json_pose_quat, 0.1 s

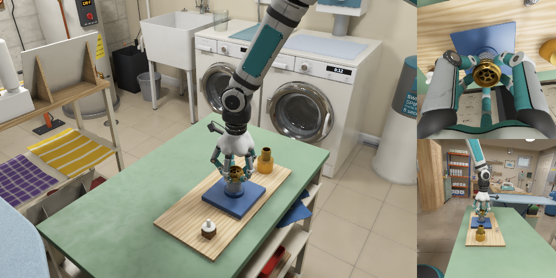R 579 47 108, 1 0 -100, -95 -30 0, 49, tips 0 -33 146, 32 -10 146, 19 27 146, -19 26 146, -31 -10 146. Base. Camera 267 775 730, 40 -74 -54, -88 -47 -2
{"arm": {"position": [0.579, 0.047, 0.108], "rotation": [0.001, -0.805, 0.593, -0.003], "gripper": 0.049, "thumb": [0.000, -0.033, 0.146], "index": [0.032, -0.010, 0.146], "middle": [0.019, 0.027, 0.146], "ring": [-0.019, 0.026, 0.146], "little": [-0.031, -0.010, 0.146]}, "base": [0.000, 0.000, 0.000]}

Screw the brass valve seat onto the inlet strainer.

{"arm": {"position": [0.578, 0.046, 0.106], "rotation": [-0.002, -0.813, 0.582, 0.001], "gripper": 0.050, "index": [0.033, -0.010, 0.146], "middle": [0.019, 0.028, 0.146], "ring": [-0.019, 0.027, 0.146], "little": [-0.032, -0.010, 0.146]}}
